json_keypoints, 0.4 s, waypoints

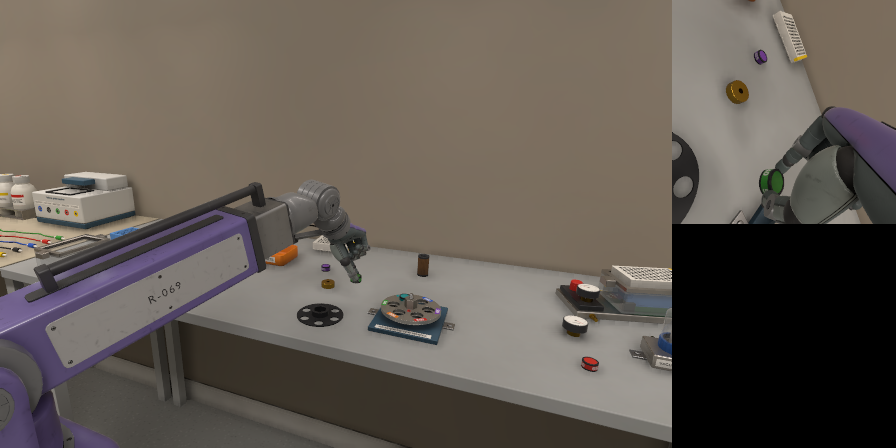R 669 -204 79, 11 -38 -92, 96 29 0, 6, tips 15 26 122, 16 61 122, 7 33 70, -8 29 64, -17 31 56. Base. Camera -132 -501 431, 88 38 -27, 40 -92 0
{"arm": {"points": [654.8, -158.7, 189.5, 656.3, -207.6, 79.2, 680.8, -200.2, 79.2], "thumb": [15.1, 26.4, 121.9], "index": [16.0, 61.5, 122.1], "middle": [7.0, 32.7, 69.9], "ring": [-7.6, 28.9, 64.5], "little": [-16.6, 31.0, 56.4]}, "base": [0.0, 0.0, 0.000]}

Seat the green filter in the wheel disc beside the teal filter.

{"arm": {"points": [643.8, -244.1, 175.0, 644.8, -292.5, 64.7, 664.3, -287.9, 64.7], "thumb": [16.1, 37.6, 118.9], "index": [17.4, 52.7, 119.5], "middle": [7.0, 32.8, 69.8], "ring": [-8.0, 28.3, 63.7], "little": [-16.5, 31.0, 57.8]}, "base": [-0.1, 0.1, 0.000]}
